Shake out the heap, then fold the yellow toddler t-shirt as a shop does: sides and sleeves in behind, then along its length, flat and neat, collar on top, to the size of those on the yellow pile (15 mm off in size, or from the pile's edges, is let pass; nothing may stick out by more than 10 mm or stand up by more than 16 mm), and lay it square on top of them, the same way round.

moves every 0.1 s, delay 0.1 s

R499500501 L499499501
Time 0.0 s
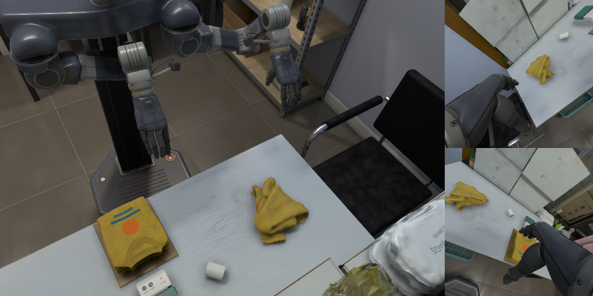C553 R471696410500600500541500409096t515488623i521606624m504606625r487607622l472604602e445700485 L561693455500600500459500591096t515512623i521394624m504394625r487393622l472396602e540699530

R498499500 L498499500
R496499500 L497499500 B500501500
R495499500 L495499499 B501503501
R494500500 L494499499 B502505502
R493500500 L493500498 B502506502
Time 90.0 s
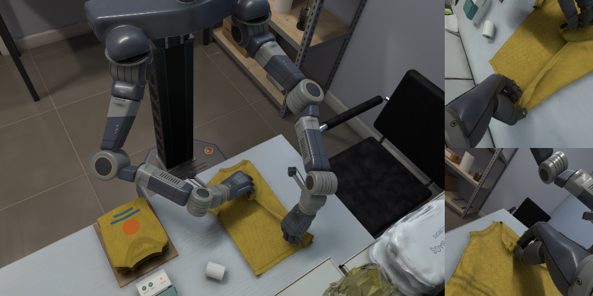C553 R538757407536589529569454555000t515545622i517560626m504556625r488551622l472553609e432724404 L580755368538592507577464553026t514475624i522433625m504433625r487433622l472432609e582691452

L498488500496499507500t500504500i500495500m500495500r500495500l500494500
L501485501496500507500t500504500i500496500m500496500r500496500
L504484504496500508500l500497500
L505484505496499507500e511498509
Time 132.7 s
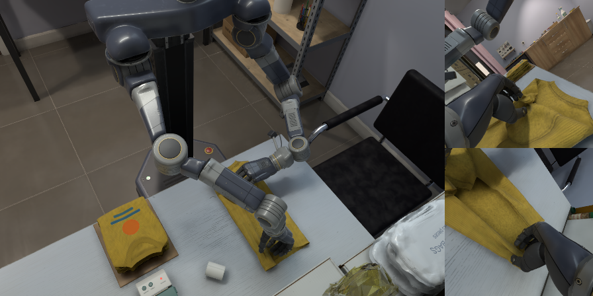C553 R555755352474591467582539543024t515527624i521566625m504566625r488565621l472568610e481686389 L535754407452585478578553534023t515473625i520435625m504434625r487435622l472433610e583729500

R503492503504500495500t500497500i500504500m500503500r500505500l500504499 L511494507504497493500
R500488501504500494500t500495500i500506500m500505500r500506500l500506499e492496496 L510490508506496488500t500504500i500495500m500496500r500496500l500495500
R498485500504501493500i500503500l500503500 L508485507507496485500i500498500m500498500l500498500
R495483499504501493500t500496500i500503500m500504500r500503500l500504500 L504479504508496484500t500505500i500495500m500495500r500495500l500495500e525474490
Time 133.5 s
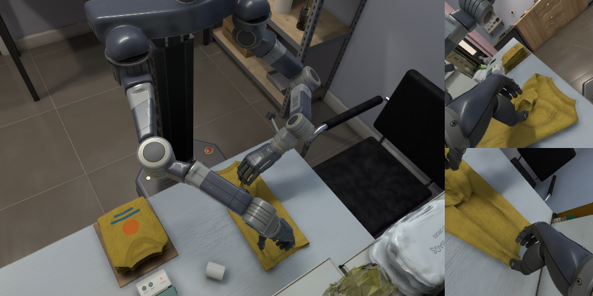C553 R555746352488597478587521545039t514519624i521574625m504574625r488574621l472577609e472685385 L542743411482598489585521548039t515480625i521426626m504426625r487425622l472423609e596717499

hold
hold
hold
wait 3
L497500500502500498500
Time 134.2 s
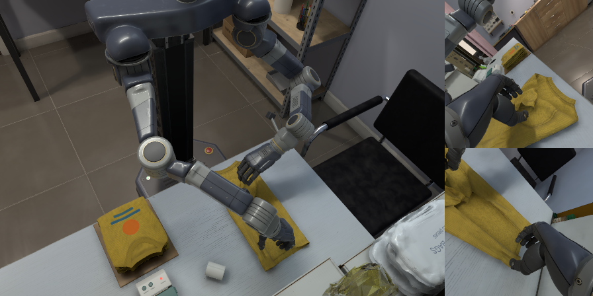C553 R555746352488597478587521545040t514519624i521574625m504574625r488574621l472577609e473685385 L542744411482598489585521548039t515480625i521426626m504426625r487425622l472423609e596717498

L494499499503499495500t500501500
L492499498504499493500
L490499498505498491500m500499500
L488499498506498490500
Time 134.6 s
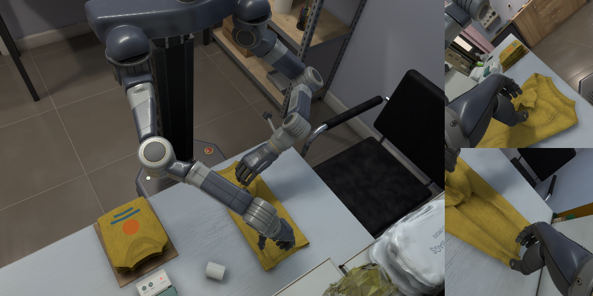C553 R555746352488597478587521545040t514519624i521574625m504574625r488574621l472577609e473685385 L540744411488599493586514549040t515481625i521426626m504426625r487425622l472423609e597714494

L487499498506498490500i500499500r500499500l500499500
L486500498507498489500
L484500498507498488500t500501500
L483500498507497488500
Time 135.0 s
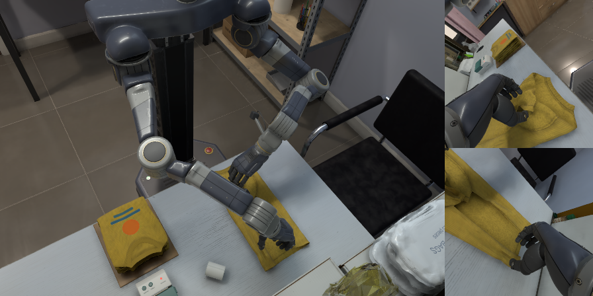C553 R555746352488597478587521545040t514519624i521574625m504574625r488574621l472577609e473685385 L535744410504600503585495552041t515481625i521425626m504425625r487425622l472422609e598707483

L483500497507497488500m500499500r500499500l501499500e490479464
L483499497507498489500e487479465
L484500497506498490500
L486502498505498491500
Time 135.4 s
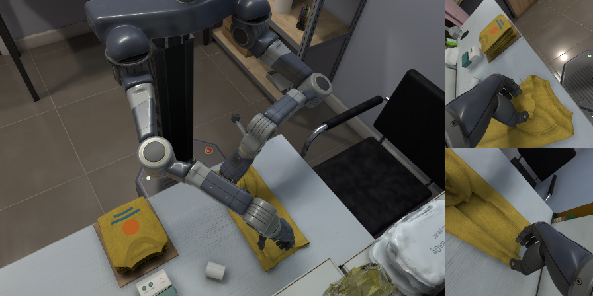C553 R555746352488597478587521545040t514519624i521574625m504574625r488574621l472577609e473685385 L529744409521597515580474554042t514482625i521425626m504424625r487424622l473421609e594698467

L487504498504499493500
L489511499
L491516500501500499500
L495511501
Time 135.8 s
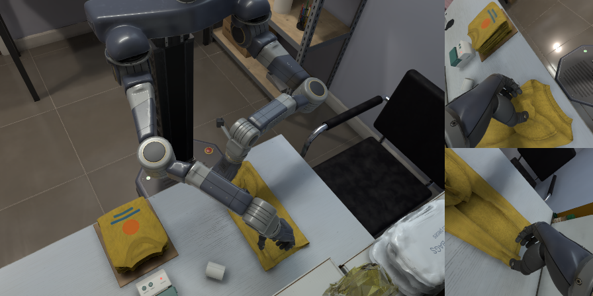C553 R555746352488597478587521545040t514519624i521574625m504574625r488574621l472577609e473685385 L523746408531593522576462553042t514482625i521425626m504424625r487424622l473421609e588695458

L498504501
hold
hold
hold
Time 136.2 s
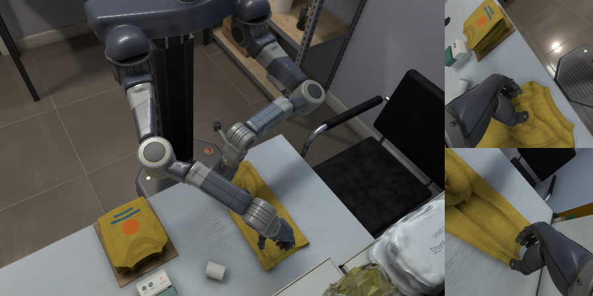C553 R555746352488597478587521545040t514519624i521574625m504574625r488574621l472577609e473685385 L522750408531592522576462553042t514482625i521425626m504424625r487424622l473421609e586697458

hold
L500499501
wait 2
L502503501499499500500
L504507502
L506508504
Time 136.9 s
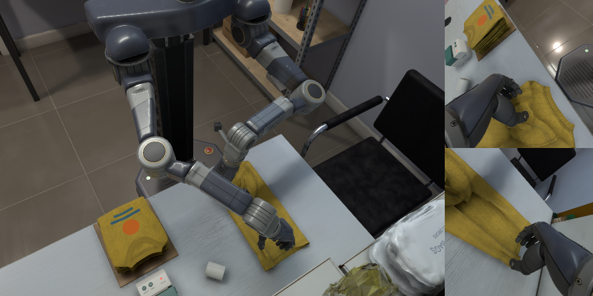C553 R555746352488597478587521545040t514519624i521574625m504574625r488574621l472577609e473685385 L523751408531593522575462554042t514482625i521425626m504424625r487424622l473421609e587697459

L508505505
L511503505
L512501505e509499509
L513500506e510499510
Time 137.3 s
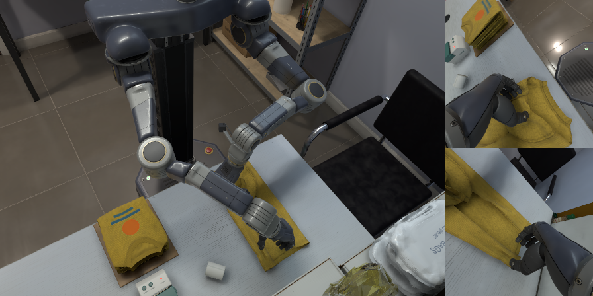C553 R555746352488597478587521545040t514519624i521574625m504574625r488574621l472577609e473685385 L527753410531593522575463554042t514482625i521425626m504424625r487424622l473421609e589699462

L514499506e510499511
L515499506
L515498506
L515499506
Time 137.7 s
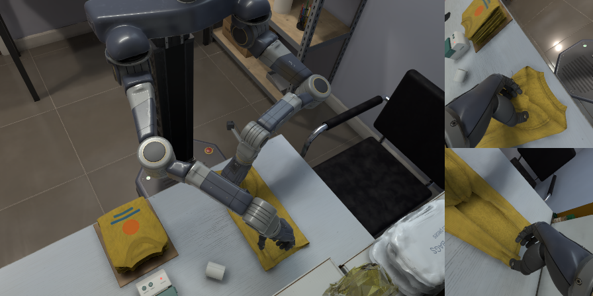C553 R555746352488597478587521545040t514519624i521574625m504574625r488574621l472577609e473685385 L533753412530593521575463554042t514482625i521425626m504424625r487424622l473421609e593698467

L515499506
L515499507
L514499507
L514500507
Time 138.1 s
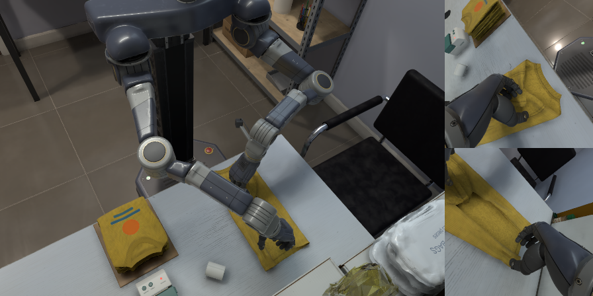C553 R555746352488597478587521545040t514519624i521574625m504574625r488574621l472577609e473685385 L540752415530593521575463554042t514482625i521425626m504424625r487424622l473421609e597699472

L514500507
L514499507e508498512
L514499507e507497511
L513498506e506498510
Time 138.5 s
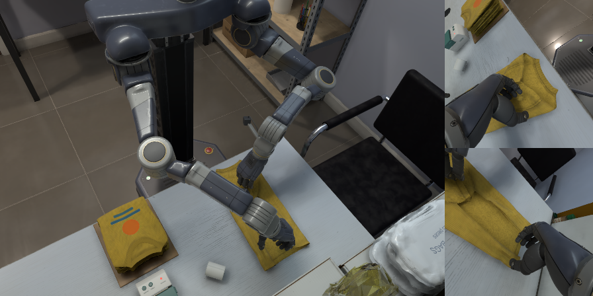C553 R555746352488597478587521545040t514519624i521574625m504574625r488574621l472577609e473685385 L547752417530593521576463554042t514482625i521425626m504424625r487424622l473421609e600699478

L512495505e505498509
L511489504e505495506
L509483503e505492504
L507478500e505490501
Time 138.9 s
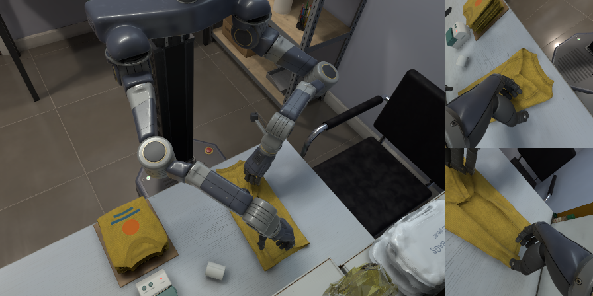C553 R555746352488597478587521545040t514519624i521574625m504574625r488574621l472577609e473685385 L552749419530593522575463554042t514482625i521425626m504424625r487424622l473421609e603697482

L506477498500500500500e504488498
L503485498
L501495500
hold
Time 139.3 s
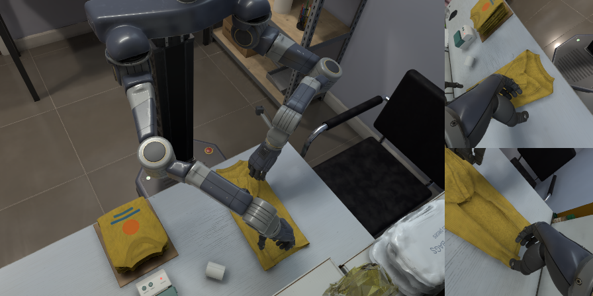C553 R555746352488597478587521545040t514519624i521574625m504574625r488574621l472577609e473685385 L555742419530593521576463554042t514482625i521425626m504424625r487424622l473421609e604693482

hold
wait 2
R498498500501503499500 L504498497499498501500
R498497498502506499500i500501500r500501500 L508497493499495502500
R497496497502507499500 L511496490499493502500
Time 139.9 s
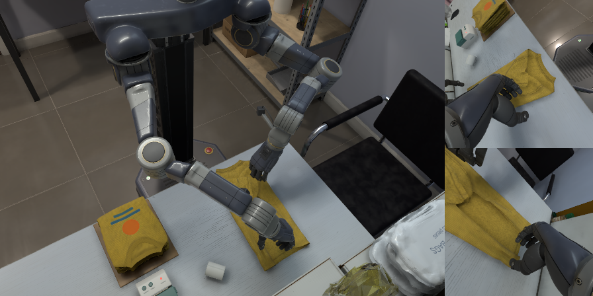C553 R555746352488597479588520543040t514519624i521574625m504574625r488574621l472577609e472685385 L556741418529593521575464556042t514482625i521425626m504424625r487424622l473421609e604693482

R497495497502508499500 L512496489498493502500
R497495497502509499500 L513496487498492502500
R498495497503510498500t501499500m500501500l500501500 L514496486498491503500
R497495495503511498500 L515496484497490503500
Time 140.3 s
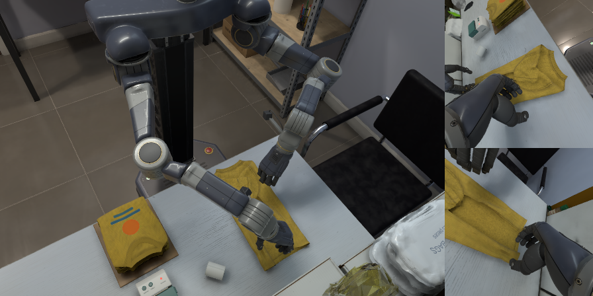C553 R554744350487598484593517532040t514519624i521575625m504574625r488575621l472577609e470685384 L561740412523595523569468565042t514482625i521425626m504424625r487424622l473421609e604693483

R497496495503512499500i500501500r500501500 L515496482497489503500
R498496496503513498500 L515496481497489503500e500497497
R498496496504513498500t500499500m500501500r500501500 L516497480497488504500
R497497495504514498500 L516497478497487504500
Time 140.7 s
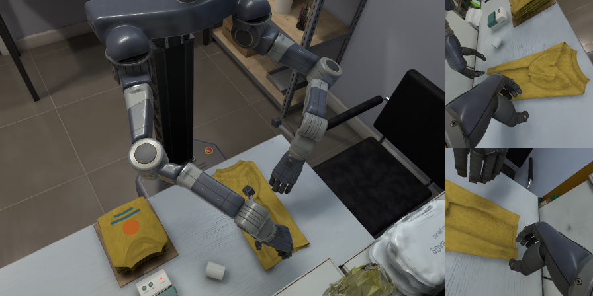C553 R554743348488599491598514517042t515518624i521575625m504575625r488576621l472578609e468685383 L567739405515596522560474576042t514482625i521425626m504424625r487424622l473421609e604693483

R498497495504514498500 L515498477497487504500
R499498496504514498500e497497499 L513498476496487503500
R500499497503515498500 L512499475496487503500
R500499497502516497500 L513499473496487503500
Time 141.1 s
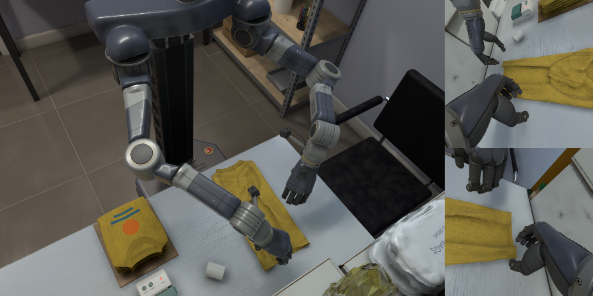C553 R553742346490599501599510493043t515518624i521576625m504576625r488576621l472578609e465684383 L575738393504598519542481589042t514482625i521425626m504424625r487424622l473421609e603694480

R500499497502515497500 L512500472496487503500e494497485
R500500497502515497500 L511500470496486502500
R500500498502515497500 L510501469496486502500
R500501498502514498500 L509501470496487502500
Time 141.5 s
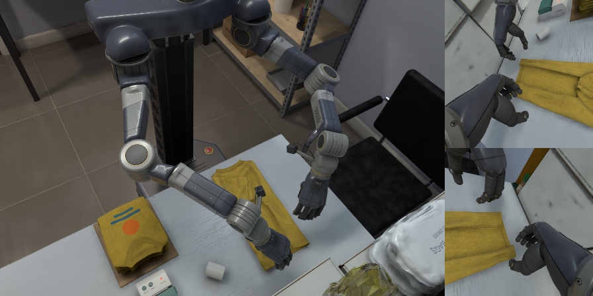C553 R554742344495600506595507470043t515518624i521576625m504576625r488576621l472578609e462685382 L580738379496599514523488596042t514482625i521425626m504424625r487424622l473421609e601693475

R500501498502514498500 L508502473497488501500
R501501498501513498500 L506503475497488501500
R501501498501512498500e500498500 L504503478496489502500
R501501499501512498500 L503503482496490502500
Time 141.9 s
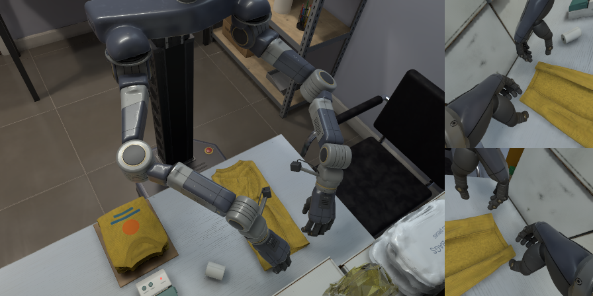C553 R555743343500600509587505451043t515518624i521576625m504576625r488576621l472578609e460685382 L583740367491599508505492600042t514482625i521425626m504424625r487424622l473421609e596693467

R500502499501511498500 L502504486497490501500
R500502499501509498500 L500506489498492501500
R501503499501508498500 L498508491499495501500
R502507500501506499500 L498512494
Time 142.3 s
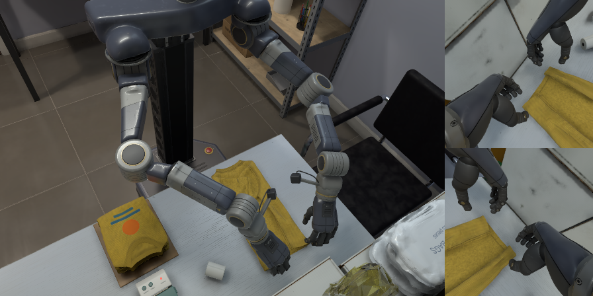C553 R555744342504599511578503438043t515518624i521576625m504576625r488576621l472578609e459684381 L584742360488599503492496600042t514482625i521425626m504424625r487424622l473421609e593693463

R503511501 L497515496e493503494
R503508501 L498511499
hold
hold
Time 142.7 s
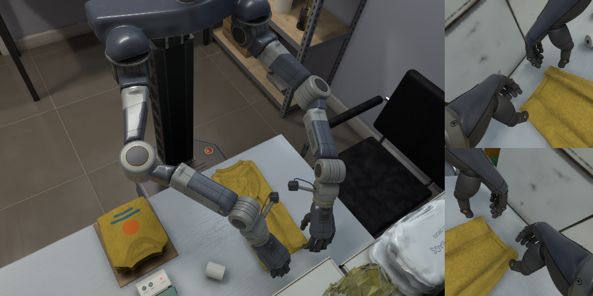C553 R557748342505599512576504435043t515518624i521576625m504576625r488576621l472578609e461686382 L583748358487599503491496600042t514482625i521425626m504424625r487424622l473421609e590695461

hold
hold
R500502501 L499502500
R501506502t500501500 L499506499m500501500r501501500l500501500
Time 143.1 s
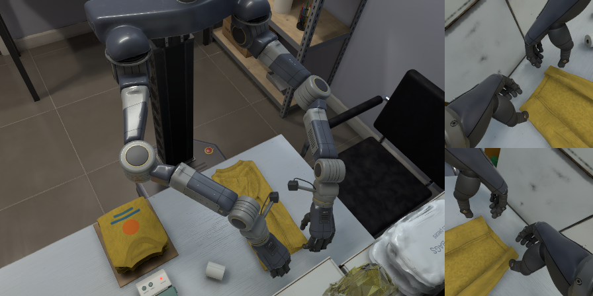C553 R557747342505599511576504435043t515518624i521576625m504576625r488576621l472578609e461686382 L583748358487599503491496600042t514482625i521425626m504424625r487424622l473421609e591695461

R501509502m500499500e506501501 L498508499499500500500
R501510502m501500500r500499500l500499500e505503502 L498509500t501499500i500501500r500501500
R501510502t500505500i499498500m500499500e505507503 L499511501m500501500
R501512502t499500500i499500500m500501500e505509504 L499512501500499499500l500501500
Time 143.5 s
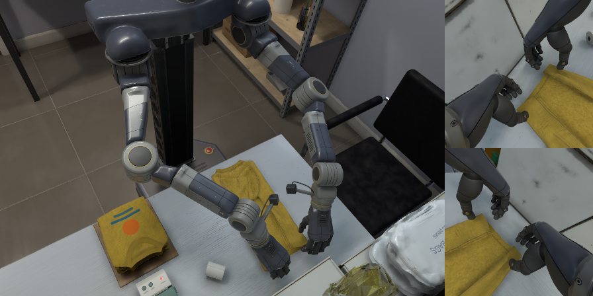C553 R557752342505599512576504435042t515519624i521576625m504576625r488576621l472577609e462687382 L583752357487599502491497600041t515481625i521425626m504425625r488424622l473422609e589696461

R500511501t500504500i500498500m500499500e505507503 L499512500
R499511501t500498500i501500500e504507503 L499511501
R499509501e504505502 L499508501
R499506501 L499506501
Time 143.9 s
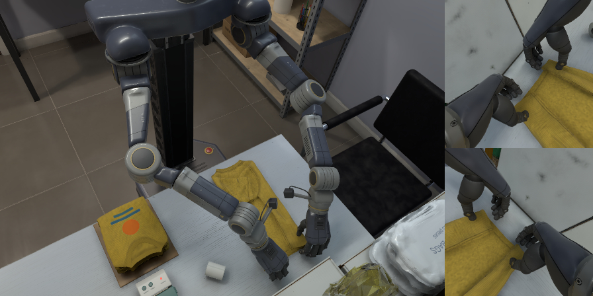C553 R557757342505599512576504435039t515521624i521574625m504575625r488575621l472577609e463690383 L583757357488599502491497599040t515481625i521426626m504426625r487425622l473423609e588698460

R500503501i499500500 L499503501
hold
hold
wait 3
R499500501 L499501502
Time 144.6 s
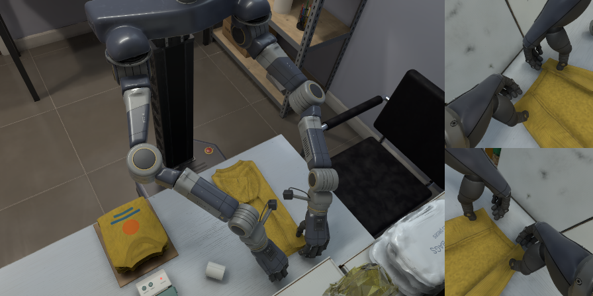C553 R558759342505599512576504435041t515519624i521574625m504575625r488575621l472577609e464691384 L583759357488599502490497599040t515481625i521426626m504426625r487425622l473423609e587699460

R499501502
hold
R499500501 L500500501
R499501501 L500501501
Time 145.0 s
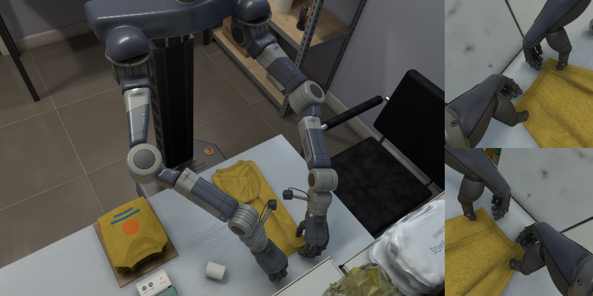C553 R557759342505599512576504435040t515519624i521574625m504575625r488575621l472577609e464691384 L583759357488599502490497599040t515481625i521426626m504426625r487425622l473423609e587700460

L499501501t499500500
L499502501
R500501501
Lt499500499
Lm500499500
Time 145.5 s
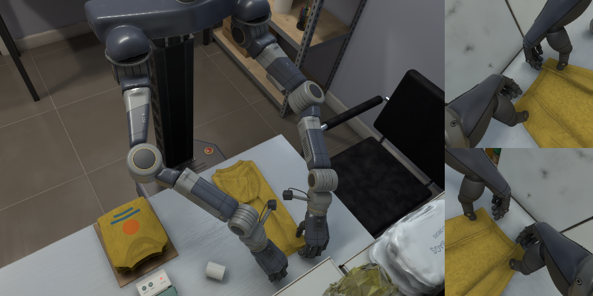C553 R557759342505599511576504435040t515519624i521574625m504575625r488575621l472577609e464691384 L583759357488599502490497599040t515481625i521426626m504426625r487425622l473423609e587700460

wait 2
Rm500501501
L499502502
Rt500502500r500494500l501495500 Lt500499500i500503499r500506500l500505500
R499502502t500509499i500496500m500498500 Lt501493500i500506499m500502500r500507500l500507500
Rt501517497i500492499m500496499l500496500 L499503501t501485498i499509499m500504500l500505500
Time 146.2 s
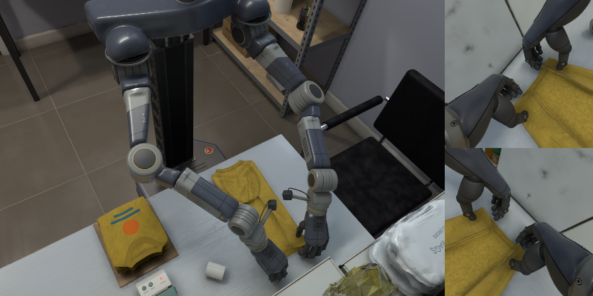C553 R558759342505599511576503435040t515519624i521574625m504574625r488574621l472576609e464691384 L583760357488599502490497599040t515481624i521426626m504426625r487426622l473424609e587700460

Rt501519496i500490499m500495499r500498500l500498500 Lt502480496i499511498m500506499r500503500l500503500
Rt502522493i500487497m500492498r500497500l500497500 Lt502474492i499514496m500509498r500503500l500503500
Rt501512496i500492498m500494499r500496500l500495500 Lt501486496i500509498m500507499r500505500l500505500
R500501501t500501500i500497499m500496500r500495500l500495500 L500502502t500499500i500503500m500504500r500505500l500505500
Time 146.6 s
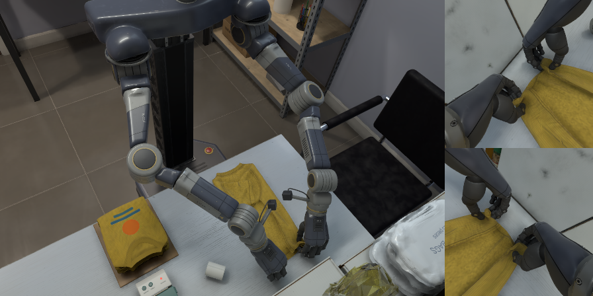C553 R558760342505599511576503435011t516540620i521563624m504568624r488568621l473571609e464691384 L583760357488599502490497599009t517460620i520440623m504432624r487432622l473430609e587700460

Rt499494503i500501501m500499501r500495500l500495500 Lt499505503i500501501r500506500l500505500
R499501502t499492503i500502501 L499503502t499507503i500500501m500501501l500504500
R499502501t499493503i500502501m500500501r500497500l500497500 L499503502t499507503r500504500l500504500
R499502501t499494502 Lt499506502i501499501
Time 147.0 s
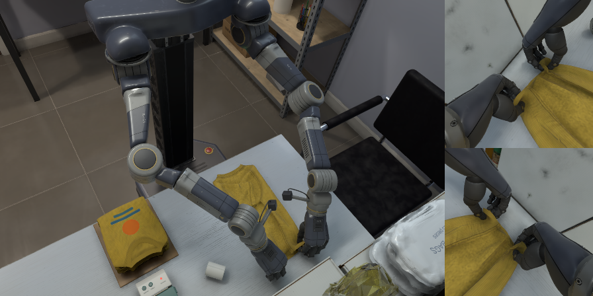C553 R558760342505599511576503435010t516539621i521562624m504565624r488563621l472565609e464692384 L583760357488599502490497600006t516460621i520441624m504436623r487439622l473437609e587700460

Rt499495502i500502501 Lt499506502m500500501r500502500l500502500
Rt499495502m500501501 L499504502t499506502i500498501r500501500l500500499
Rt499493502i500503501m500502501r500503500l500503500 Lt499508502i500496500m500498501r500496500l500496500
Rt499491501i500503500m500503501r500506500l500506500 Lt499510502i500493500m500496501r500491500l500492500
Rt499491501i500503500m500503501r500507500l500507500 Lt499510502i500493500m500495501r500491500l500491500
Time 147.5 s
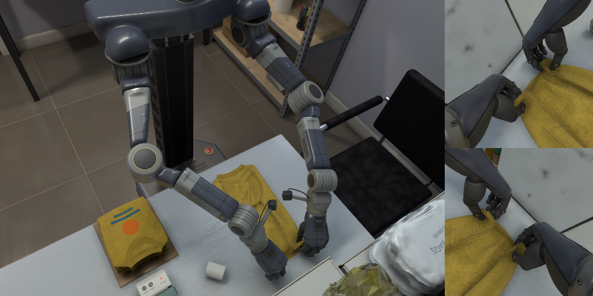C553 R558760342505599511576503435015t516534623i521565625m504565624r488562621l472564609e464692384 L583760357488599501490497599011t516464622i521439625m504437624r487441622l472438609e586700460

Rt499492501i500503500m500503501 L500504502t499510502m500495501
Rt499493501m500503501 Lt499510502m500495501
Rt500500501i500499500m500501501r500494500l500494500 Lt500501501i500501500m500499501r500505500l500505500
Rt500508499i500496499m500499500l500494500 L499504502t500494499i500503499m500501500
